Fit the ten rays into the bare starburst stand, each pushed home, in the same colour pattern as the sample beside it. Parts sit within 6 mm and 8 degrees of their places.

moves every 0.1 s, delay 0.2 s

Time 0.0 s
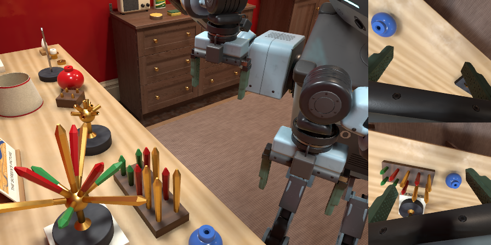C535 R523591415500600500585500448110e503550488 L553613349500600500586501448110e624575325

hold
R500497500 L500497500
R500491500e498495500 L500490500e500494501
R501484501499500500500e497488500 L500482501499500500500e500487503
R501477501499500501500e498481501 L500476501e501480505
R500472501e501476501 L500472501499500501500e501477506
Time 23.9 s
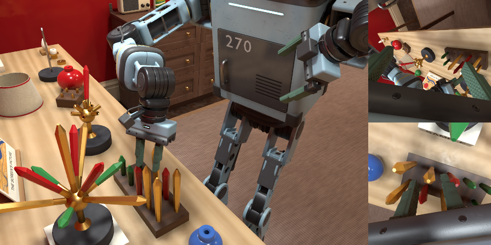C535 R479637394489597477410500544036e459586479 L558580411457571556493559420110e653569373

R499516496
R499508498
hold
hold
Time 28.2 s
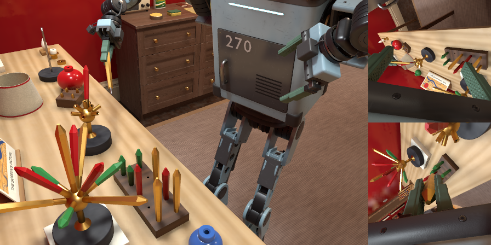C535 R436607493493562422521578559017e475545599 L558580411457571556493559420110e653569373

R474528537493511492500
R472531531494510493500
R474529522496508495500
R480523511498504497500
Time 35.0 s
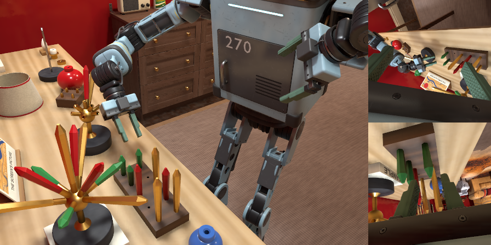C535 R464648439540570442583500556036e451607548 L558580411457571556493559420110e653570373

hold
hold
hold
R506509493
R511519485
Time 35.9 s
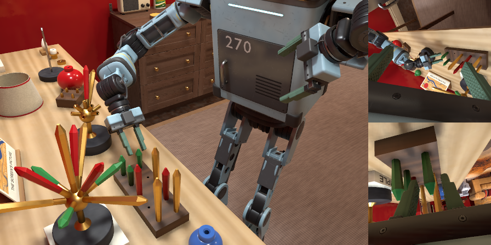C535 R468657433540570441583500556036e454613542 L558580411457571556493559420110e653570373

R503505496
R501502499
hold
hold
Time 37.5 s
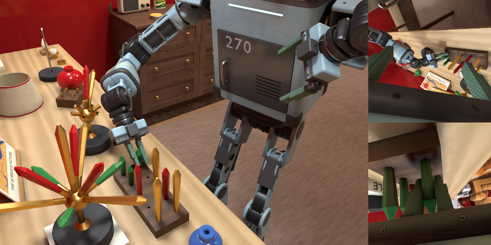C535 R471663429540571441583500556017e456616538 L558580411457571556493559420110e653570373

R498477498
R497472494
R493472496497500502500
R490475502492500506500
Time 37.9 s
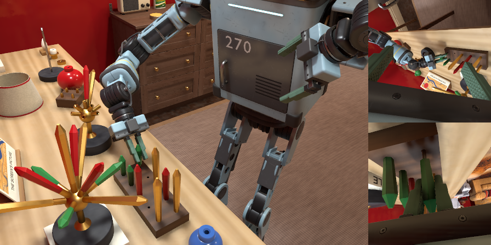C535 R471658428540571441583500556017e455615538 L558580411457571556493559420110e653570373

R488480510487500509500
R489482517485500510500
R491485523484501510500
R493486525484501510500
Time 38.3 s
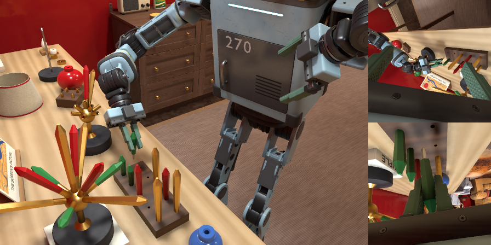C535 R467647429534567434582513555017e453611543 L558580411457571556493559420110e653570373

R495487526483502509500
R495487527483503509500e505475542
R496487530484504509500e504469540
R496487531484505509500
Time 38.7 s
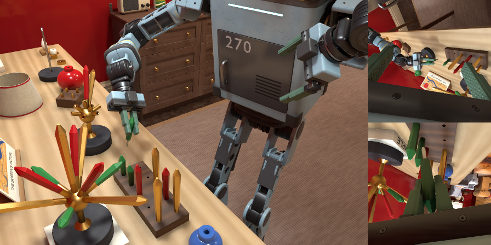C535 R464641440523554419579538548017e455604561 L558580411457571556493559420110e653570373

R497490529485505508500
R498490525487505507500
R499491523488505506500e513489523
R499492525489506506500e512487521
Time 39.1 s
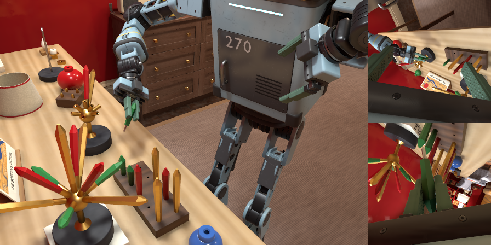C535 R462636453511536407575558531017e457591577 L558580411457571556493559420110e653569373

R498492528488508506500e506479516
R497493532488510507500
R495493534488512507500
R492495534489514507500
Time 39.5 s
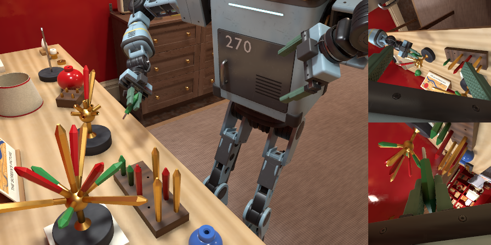C535 R462632464499520402571569513017e461583586 L558580411457571556493559420110e653569373

R488496533490515507500e501491504
R479500527492514506500
R470505520494512505500
R469506510497508503500
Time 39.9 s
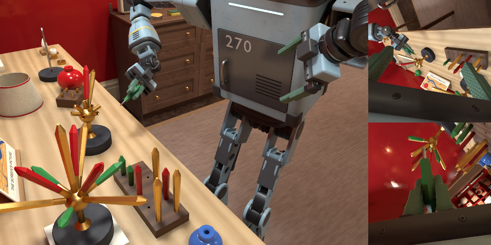C535 R458629479479503402563577489017e460574587 L558580411457571556493559420110e653569373

R475506502499504501500
R486504498
R495502499500501500500
hold
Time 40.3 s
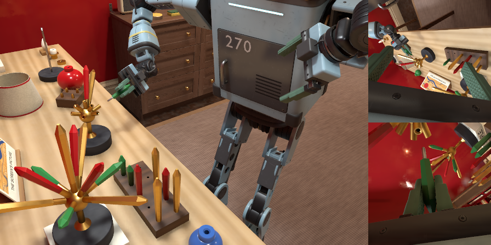C535 R446631484467496406557579477017e463578589 L558580411457571556493559420110e653569373

hold
R497502498
R493504495500500501500
R492504494
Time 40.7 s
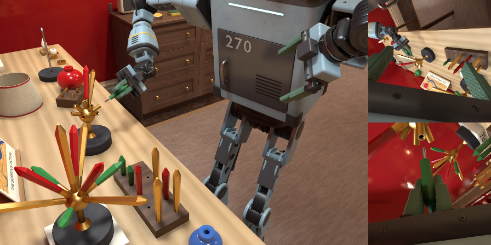C535 R445632484466496406556579476017e463579590 L558580411457571556493559420110e653569373

R493504495
R494504496
R494503496
R493504495
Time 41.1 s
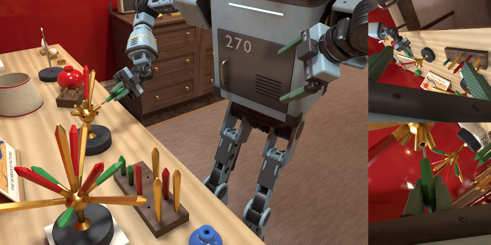C535 R442633482466496406556580476017e466584590 L558580411457571556493559420110e653569373

R492504495
R491505494
R490505493
R489505493
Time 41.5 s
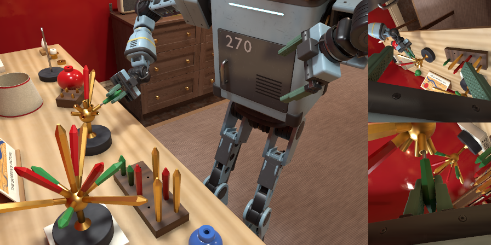C535 R440635480466496406556580476017e467587590 L558580412457571556493559420110e653569373

R490505494
R493503496
hold
R496501498
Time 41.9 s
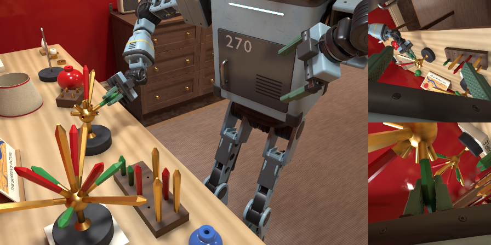C535 R437636478466495406556580476017e467590589 L558580412457571556493559420110e653569373

R499500500
R500499501
hold
hold
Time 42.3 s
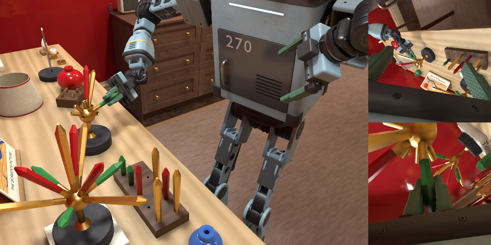C535 R437636478466496406556580476017e467589589 L558580411457571556493559420110e653569373

R500499500500501500519
hold
hold
hold
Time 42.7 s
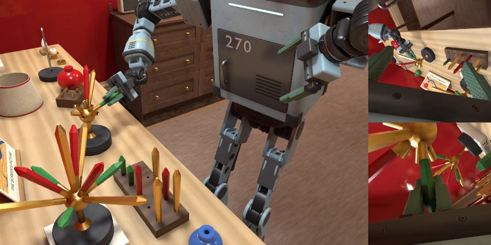C535 R437636478466496406556579476022e467589589 L558580411457571556493559420110e653569373

R501501502
R503501509500499500500
R507501517
R514500526
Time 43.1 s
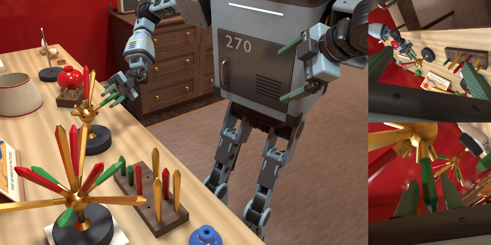C535 R437636479465496406556579476036e467589589 L558580411457571556493559420110e653569373

R521498529500500499500
R530496519499501495500
R537495504499502490500
R536498489499504486500
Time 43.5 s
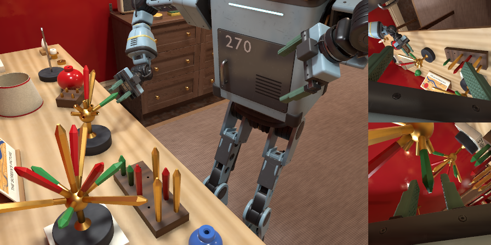C535 R443636489466497406556579477036e463578589 L558580411457571556493559420110e653569373

R531502478498504483500
R527504469498504482500
R525506464499503482500
R524509459499503482500
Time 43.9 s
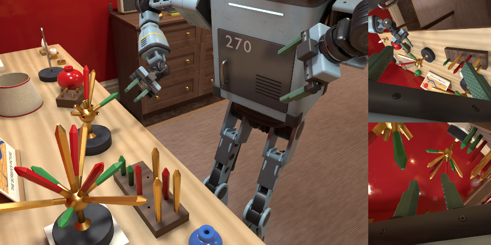C535 R458635485461502408570566472036e469583593 L558580411457571556493559420110e653569373

R524510456498503482500
R523510453498503482500e523556471
R523511452499503482500e514550462
R522513451499503483500e511545456
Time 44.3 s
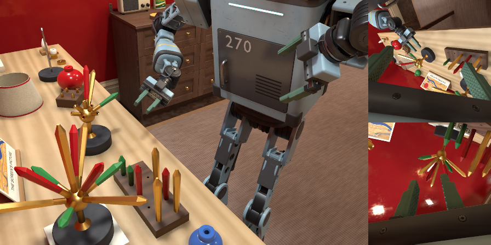C535 R469639468458509410583544466036e484608590 L558580411457571556493559420110e653569373

R522513450499502484500
R521514451499502485500
R520515452499502486500
R519514452499502487500e515526450
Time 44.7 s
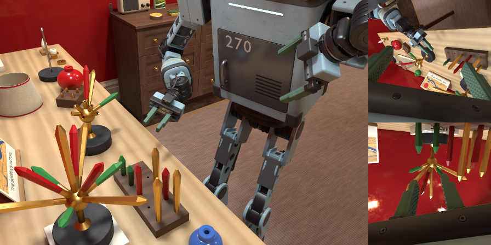C535 R478644447457517411589521461036e491628572 L558580411457571556493559420110e653569373

R517514454500502489500e513520452
R511512465500501492500
R506508478
R502505491500500499500
